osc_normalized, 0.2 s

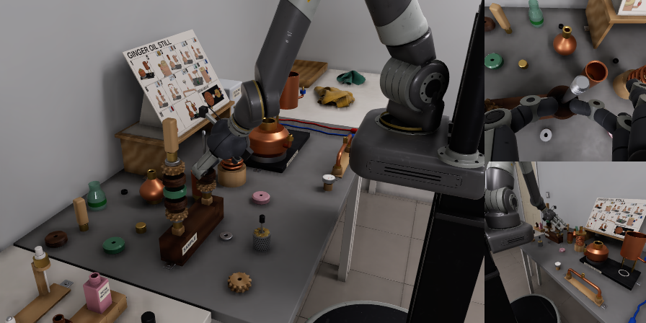R 517 178 950, 58 -15 -80, -15 -99 8, 15, tips 0 -22 157, 30 100 174, 0 16 160, -30 101 173. Base. Camera 17 1076 1477, 36 -82 -44, -91 -41 0

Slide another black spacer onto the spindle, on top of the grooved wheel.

[0.000, 0.000, 0.000, 0.000, 0.000, 0.000, 0.66, 0.000, -0.021, 0.005, 0.000, 0.068, -0.043, 0.000, 0.023, 0.001, 0.000, 0.063, -0.034, 0.000, 0.000, 0.000]
